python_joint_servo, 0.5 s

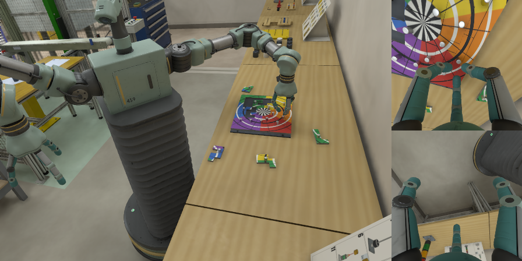R joints -10 133 9 118 -76 81 95, 361 -375 1081, 0 0 -100, 0 100 0, 142, tips 0 -82 147, 71 41 147, -71 41 147. L joints 75 96 -83 103 -120 98 74, 308 580 888, 0 0 -100, -12 99 0, 22, tips 0 19 146, 16 -9 146, -16 -9 146. Torso joints 336. Base. Camera 1068 -184 1578, -74 31 -60, 46 88 -11
right.servo_j([-0.179, 2.319, 0.163, 2.059, -1.323, 1.415, 1.660])
right.gripper.move(0.142)
right.move_thumb(0.000, -0.082, 0.147)
right.move_index(0.071, 0.041, 0.147)
right.move_middle(-0.071, 0.041, 0.147)
left.servo_j([1.306, 1.681, -1.452, 1.799, -2.097, 1.712, 1.293])
left.gripper.move(0.022)
left.move_thumb(0.000, 0.019, 0.146)
left.move_index(0.016, -0.009, 0.146)
left.move_middle(-0.016, -0.009, 0.146)
torso.move(0.336)
base.move(0.000, 0.000, 0.000)

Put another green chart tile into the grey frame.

right.servo_j([-0.176, 2.317, 0.161, 2.063, -1.325, 1.414, 1.662])
left.servo_j([1.356, 1.299, -1.391, 1.254, -2.199, 1.841, 1.144])
left.gripper.move(0.023)
left.move_middle(-0.017, -0.010, 0.146)
